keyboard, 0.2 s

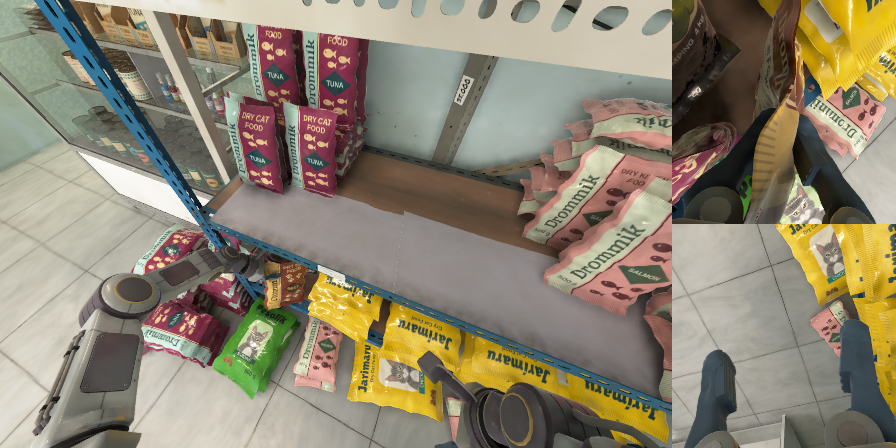R 172 457 -8, -11 99 4, 47 1 88, 72. L -199 728 361, 62 77 14, 22 0 -97, 1. Base. Head 24 52. Camera 940, 0 79 62, 100 0 0

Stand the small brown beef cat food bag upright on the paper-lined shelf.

L> a1 r4 s2 x1
